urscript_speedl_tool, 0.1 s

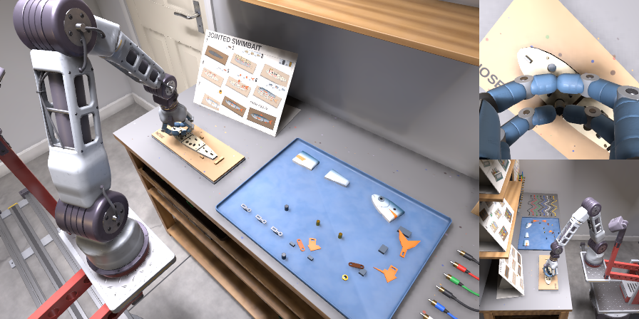R -289 757 899, 0 97 25, 100 0 0, 0, tips 19 -8 130, 18 5 130, -18 11 131, -18 -11 131. Base. Camera 806, -7 72 69, 100 9 0

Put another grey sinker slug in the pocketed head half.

speedl(in_tool([-0.005, -0.002, 0.021, 0.00, 0.00, 0.00]), a=5)
rq_move(255)
set_thumb([0.000, 0.000, 0.000])
set_index([0.000, 0.000, 0.000])
set_middle([0.000, 0.000, 0.000])
set_ring([0.000, 0.000, 0.000])
set_base([0.000, 0.000, 0.00])
